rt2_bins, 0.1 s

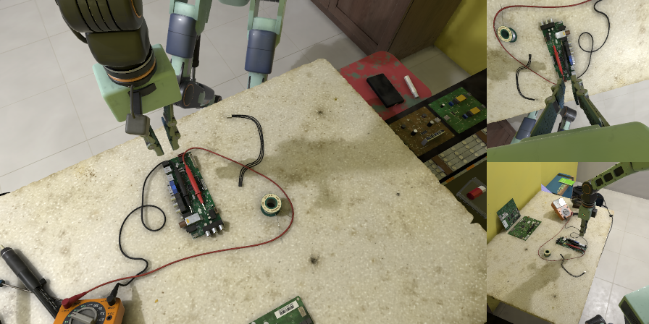R 551 75 135, 0 0 -100, 67 -75 0, 17. Camera 798 299 619, -45 -14 -88, -28 96 -1

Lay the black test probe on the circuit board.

1 128 128 128 128 128 128 224
